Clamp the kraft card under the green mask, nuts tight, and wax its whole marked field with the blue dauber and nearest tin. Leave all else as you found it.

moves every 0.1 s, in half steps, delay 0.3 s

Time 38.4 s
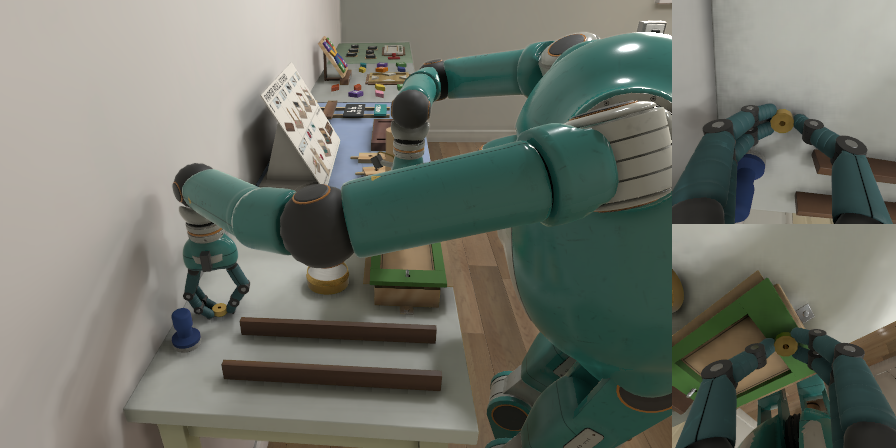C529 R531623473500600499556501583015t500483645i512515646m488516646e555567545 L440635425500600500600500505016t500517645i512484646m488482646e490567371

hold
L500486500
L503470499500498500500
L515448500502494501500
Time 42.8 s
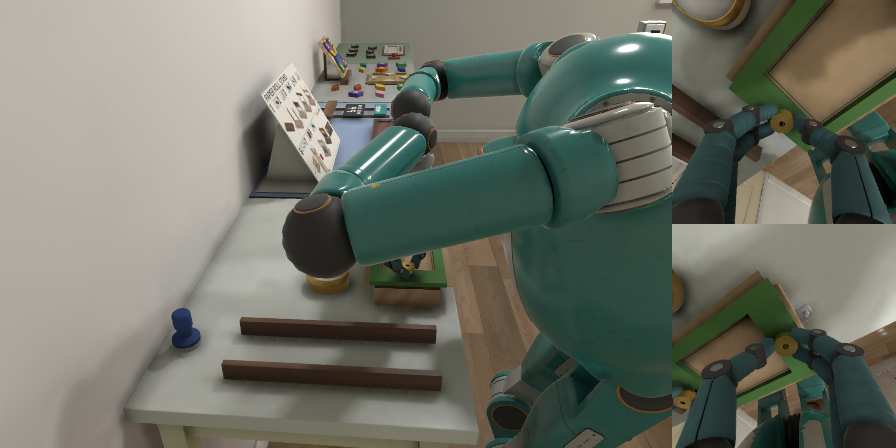C529 R531623473500600499556501583015t500483645i512516646m488516646e555567545 L524621433500600496580503559015t500516645i512485646m488483646e491570370

R500504500500550500500 L501500498509504500500t500484493i500512496
R500504500500578500500 L501500498507524499500t500483493m500516494
R498504499500598500500 L500500500503550499500
R500504500500608500500 L500500500501578498500
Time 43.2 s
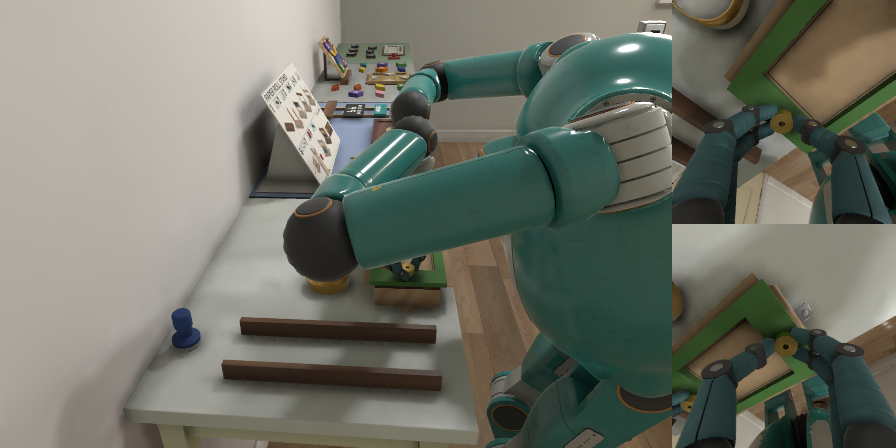C529 R531624473500600500570500571015t500483645i512516646m488516646e555569545 L524622433500600499581501559015t500516645i512485646m488483646e491571368

R500504500500608500500 L501500498500596500500
R500504500500608500500 L501500498500606500500
R500504500499610502500 L499502497500610500500t500485493i500511496m500514494
R500504500499610502500e503506499 L499502497501608498500
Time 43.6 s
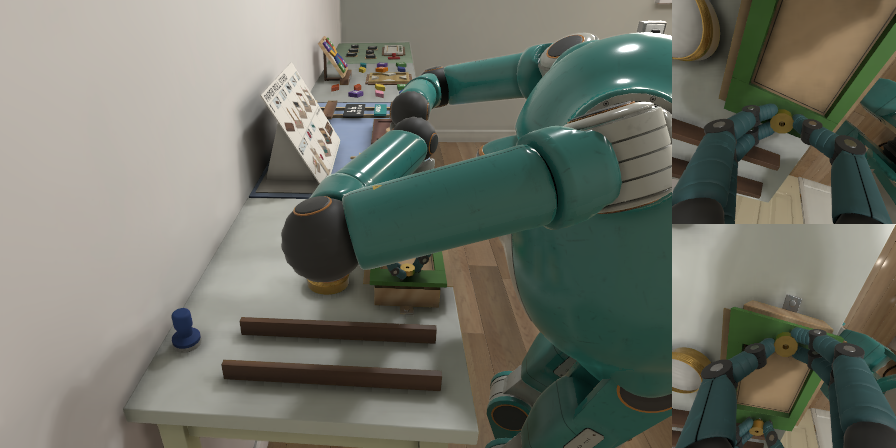C529 R530624473500600500600500505015t500483645i512515646m488515646e556572544 L525622433500600500599500510015t500516645i512485646m488483646e490568367

R500504500500610500500 L499500497501608498500
R498504499500610500500 L496502498500608500500
R499504497500612500500e499500497 L496502498500610500500e497476501
R499504497499610502500e497488501 L496500498500610500500t500483493i500512496m500515495
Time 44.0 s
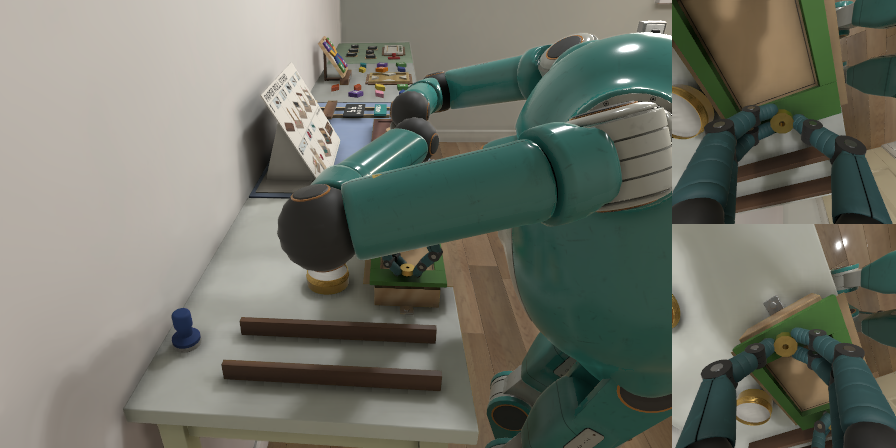C529 R530624473500600500573500432015t500483645i512515646m488515646e556574544 L525622432500600500577500436015t500516645i512485646m488483646e490565367

R498504499499610502500 L496500498501608498500t500482492i500512495m500515494
R498504499500610500500e503510499 L496502498501608498500
R498504499500610500500e498496499 L496502500500608500500
R498504499499610502500 L496502500500610500500
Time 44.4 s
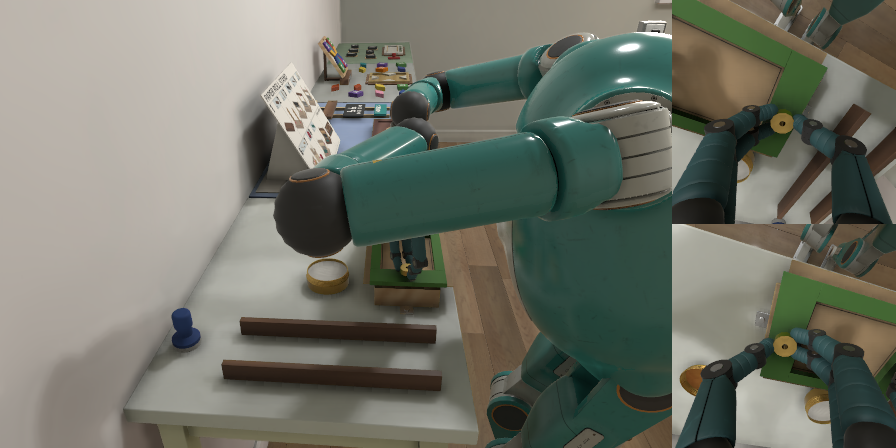C529 R531624474500600500501500400015t500483645i512515646m488514646e557574544 L524623432500600500507500400015t500516645i512486646m488483646e489560367

R498504499499610502500 L496502500500608500500
R498504499500608500500e498496499 L496502500500608500500
R498504499500610500500 L497502503500608500500
R498504499499610502500e501506498 L497502503501608498500
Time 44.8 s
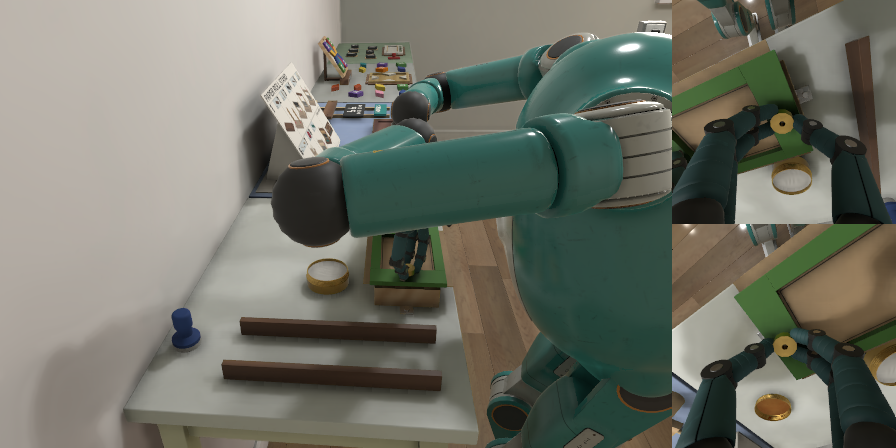C529 R531624473500600500429500429015t500483645i512515646m488514646e557575544 L524623432500600500433500426015t500516644i512485646m488483645e489557367

R498504499499610502500e500502500 L497502503501610498500
R498504499500610500500e497492501 L498502504502610501500
R498504499500610500500 L499502502502608501500
R498504499499610502500e502510496 L499502502500608500500t500482492i500514495m500516494
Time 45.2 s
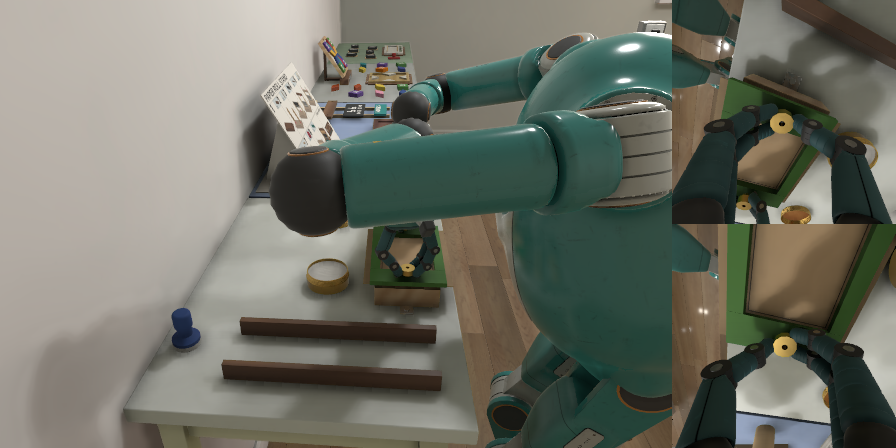C529 R531624473500600500400500501015t500483645i512514646m488514646e557575544 L524623433500600500400500496015t500516644i512485646m488483645e488554368

R498504499499610502500e497496501 L499502502500610500500
R498504499500610500500 L501502503501608498500
R498504499500606500500t500511496i500493498m500493498 L501502503501608498500i500513495
R498504499500590500500t500504498i500498499m500498499 L502502501500608500500
